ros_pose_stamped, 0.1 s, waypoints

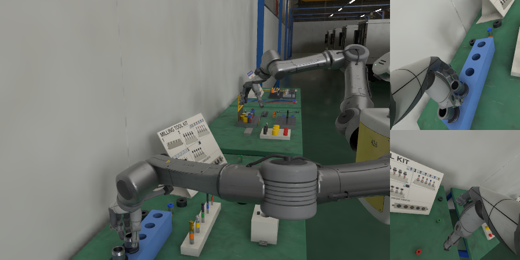R 432 -625 329, -1 0 -100, 66 -75 -1, 104, tips 9 -10 133, 25 112 135, 7 113 135, -11 113 131. L 812 191 109, -1 0 -100, -64 77 1, 45, tips 14 -20 134, 26 -82 135, 7 -82 136, -11 -44 71. Base. Camera 553 1002 627, 9 -96 -25, -100 -9 -2
right_pose: {position: {x: 0.4321, y: -0.6246, z: 0.3295}, orientation: {x: -0.935, y: -0.353, z: 0.002, w: 0.002}}
right_gripper: {position: 0.1037}
right_thumb: {thumb_x: 0.0088, thumb_y: -0.0100, thumb_z: 0.1331}
right_index: {index_x: 0.0249, index_y: 0.1122, index_z: 0.1349}
right_middle: {middle_x: 0.0065, middle_y: 0.1127, middle_z: 0.1353}
right_ring: {ring_x: -0.0114, ring_y: 0.1131, ring_z: 0.1313}
left_pose: {position: {x: 0.8124, y: 0.1910, z: 0.1093}, orientation: {x: 0.339, y: -0.941, z: -0.002, w: 0.003}}
left_gripper: {position: 0.0453}
left_thumb: {thumb_x: 0.0136, thumb_y: -0.0202, thumb_z: 0.1338}
left_index: {index_x: 0.0258, index_y: -0.0816, index_z: 0.1355}
left_middle: {middle_x: 0.0065, middle_y: -0.0819, middle_z: 0.1355}
left_ring: {ring_x: -0.0106, ring_y: -0.0437, ring_z: 0.0712}
base: {forward: 0.0000, left: 0.0000, turn_left: 0.000}

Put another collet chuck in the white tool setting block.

right_pose: {position: {x: 0.4323, y: -0.6243, z: 0.3295}, orientation: {x: -0.935, y: -0.353, z: 0.002, w: 0.002}}
left_pose: {position: {x: 0.8123, y: 0.1897, z: 0.1094}, orientation: {x: 0.339, y: -0.941, z: -0.002, w: 0.003}}
left_gripper: {position: 0.0347}
left_thumb: {thumb_x: 0.0146, thumb_y: -0.0268, thumb_z: 0.1343}
left_index: {index_x: 0.0258, index_y: -0.0745, index_z: 0.1355}
left_middle: {middle_x: 0.0065, middle_y: -0.0742, middle_z: 0.1355}
left_ring: {ring_x: -0.0106, ring_y: -0.0434, ring_z: 0.0699}
base: {forward: -0.0001, left: 0.0009, turn_left: 0.000}
